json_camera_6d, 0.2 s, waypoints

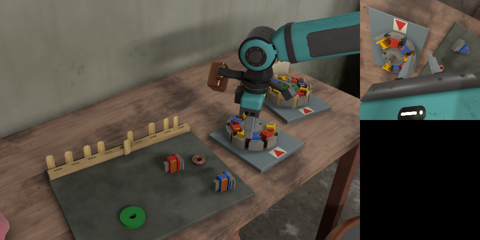R 181 22 1022, 0 82 57, -33 54 -77, 37. Camera 710, 0 -82 -57
{"arm": {"position": [0.181, 0.022, 1.022], "rotation": [0.942, 0.191, -0.274, -0.334, 0.540, -0.773], "gripper": 0.037}}

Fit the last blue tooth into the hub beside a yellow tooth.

{"arm": {"position": [0.154, 0.051, 0.989], "rotation": [0.857, 0.294, -0.424, -0.516, 0.490, -0.703], "gripper": 0.037}}
